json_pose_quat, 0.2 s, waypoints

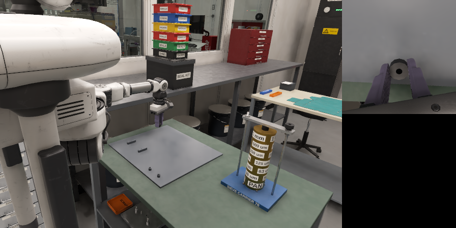R 829 307 919, 1 1 -100, -98 -18 -1, 26. Base. Camera 8 -515 1440, 69 62 -37, 68 -73 4
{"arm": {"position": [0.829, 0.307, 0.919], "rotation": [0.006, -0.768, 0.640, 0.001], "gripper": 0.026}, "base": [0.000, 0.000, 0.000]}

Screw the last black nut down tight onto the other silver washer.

{"arm": {"position": [0.825, 0.260, 0.949], "rotation": [0.001, -0.821, 0.571, 0.000], "gripper": 0.016}}
